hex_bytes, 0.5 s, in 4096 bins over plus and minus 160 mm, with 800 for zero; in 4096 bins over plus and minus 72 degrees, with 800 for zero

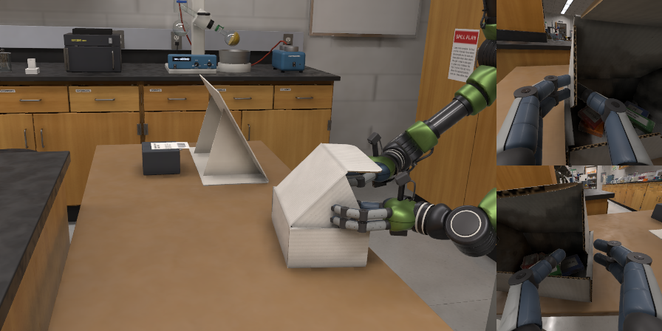R 206 354 1080, -96 17 -24, -24 0 97, 42, tips 0 -30 145, 12 29 146, -12 29 146. L 183 353 878, -100 1 10, 10 4 99, 0, tips 0 -3 141, 12 -19 145, -12 -19 145. Base. Camera 464, 1 29 96, 100 -3 0

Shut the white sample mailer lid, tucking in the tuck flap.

83461F5959337105D4AB08008008008008008008008008008028017FC800800800FFF8007EF7FE8007FC80E800800800800800800
